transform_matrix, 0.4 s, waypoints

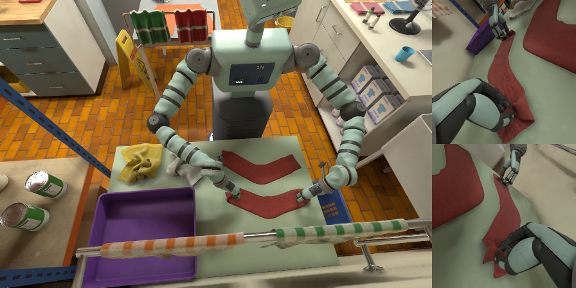R 546 -114 853, 0 0 -100, 59 81 0, 3, tips 14 35 102, 17 49 104, 4 53 104. L 585 192 853, -1 0 -100, -38 93 0, 6, tips 13 -33 102, 18 -50 103, 4 -54 104. Base. Camera 790 -212 1716, -50 5 -86, 8 100 1
right matrix: -0.811 0.585 0.001 0.546 0.585 0.811 0.003 -0.114 0.001 0.003 -1.000 0.853; gripper: 0.003; thumb: 0.014 0.035 0.102; index: 0.017 0.049 0.104; middle: 0.004 0.053 0.104
left matrix: -0.926 -0.379 -0.005 0.585 -0.379 0.926 0.001 0.192 0.005 0.003 -1.000 0.853; gripper: 0.006; thumb: 0.013 -0.033 0.102; index: 0.018 -0.050 0.103; middle: 0.004 -0.054 0.104
base: 0.000 0.000 0.000

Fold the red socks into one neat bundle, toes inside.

right matrix: -0.811 0.585 0.002 0.547 0.585 0.811 0.003 -0.111 0.000 0.004 -1.000 0.852; gripper: 0.000; thumb: 0.015 0.045 0.098; index: 0.017 0.041 0.101; middle: 0.004 0.047 0.103
left matrix: -0.926 -0.377 0.000 0.587 -0.377 0.926 -0.007 0.188 0.003 -0.006 -1.000 0.853; gripper: 0.000; thumb: 0.016 -0.051 0.095; index: 0.017 -0.037 0.099; middle: 0.004 -0.046 0.102
